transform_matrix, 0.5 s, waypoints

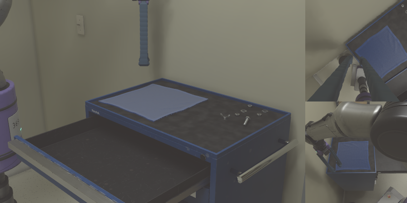R 682 225 1090, -2 0 -100, 2 -100 0, 40. Camera 750 -1533 1530, -2 94 -35, 100 1 -2
matrix: 1.000 0.018 -0.018 0.682 0.018 -1.000 0.003 0.225 -0.018 -0.003 -1.000 1.090; gripper: 0.040

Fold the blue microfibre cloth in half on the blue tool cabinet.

matrix: 1.000 0.017 0.000 0.733 0.017 -1.000 0.000 0.204 0.000 0.000 -1.000 1.022
